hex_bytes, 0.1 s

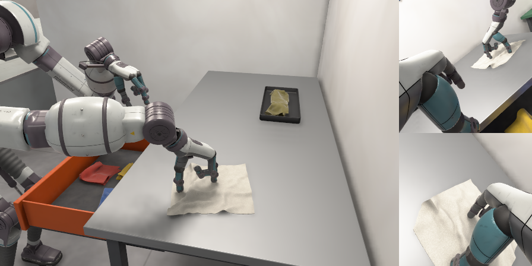R -8 555 803, -1 100 0, 90 1 43, 59, tips 21 4 154, 21 113 154, 9 54 93. L -232 432 1136, 31 93 -19, -80 36 47, 46, tips 21 -12 153, 21 -104 155, 9 -54 93. Base. Camera 1435, 0 44 90, 100 0 0

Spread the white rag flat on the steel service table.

82B7ED8007FC8017ED8138008008008008008008008008007FE81480381E8058019B3800800800800800800800800800800800800
